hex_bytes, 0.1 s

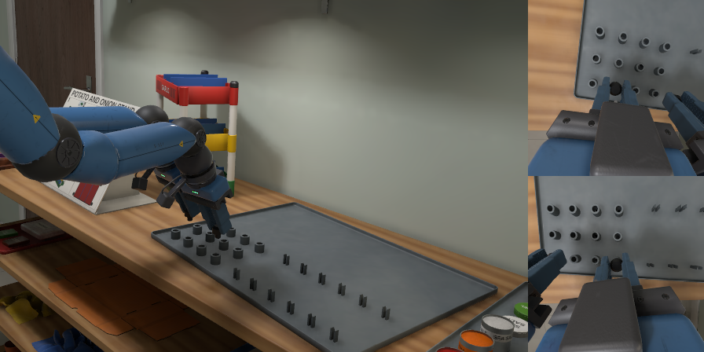R -70 433 1151, 29 89 35, 78 0 -63, 23. L -141 433 1246, 35 89 28, 63 -1 -78, 23. Base. Camera 527, 2 27 96, 100 -6 0

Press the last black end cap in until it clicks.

88B85170480383A80DFF18D57D77327FB837806FFF800800800
